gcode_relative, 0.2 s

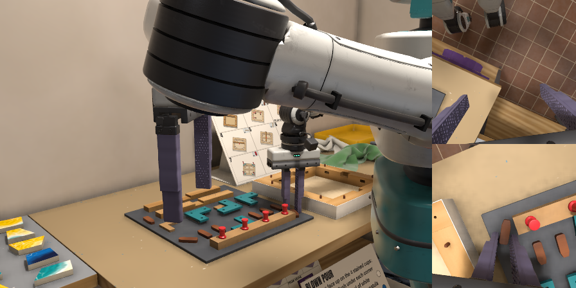R 306 -392 20, 0 0 -100, 90 44 0, 21. L 405 151 241, 0 0 -100, 0 100 0, 128. Base. Camera 206 727 458, 26 -94 -23, -97 -26 -2

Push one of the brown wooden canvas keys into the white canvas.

T1 G91 G1 X0.0 Y0.0 Z0.0 A0.0 B0.0 C0.0 S0.0
